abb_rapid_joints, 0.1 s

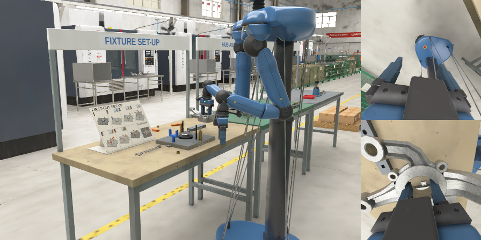R joints 46 -7 123 0 -112 82, 297 -442 992, 5 -6 -100, -78 62 -8, 47. L joints 4 -31 141 0 -110 -4, 235 225 991, 0 0 -100, 0 -100 0, 94. Torso joints 806. Base. Camera 373 1862 1432, 5 -98 -20, -100 -5 -1
T_ROB_R: MoveAbsJ [46.0,-6.7,123.4,-0.2,-112.2,82.2], vmax, fine, tool0;
T_ROB_R: g_MoveTo 46.6;
T_ROB_L: MoveAbsJ [3.8,-31.2,141.2,-0.1,-110.0,-3.8], vmax, fine, tool0;
T_ROB_L: g_MoveTo 94.0;
Set_torso [806.2];
Set_base [0.0,0.0,0.0];

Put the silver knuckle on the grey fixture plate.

T_ROB_R: MoveAbsJ [42.8,-7.3,126.1,-0.1,-113.2,77.0], vmax, fine, tool0;
T_ROB_R: g_MoveTo 86.6;
T_ROB_L: MoveAbsJ [4.4,-31.4,141.2,0.0,-109.7,-4.3], vmax, fine, tool0;
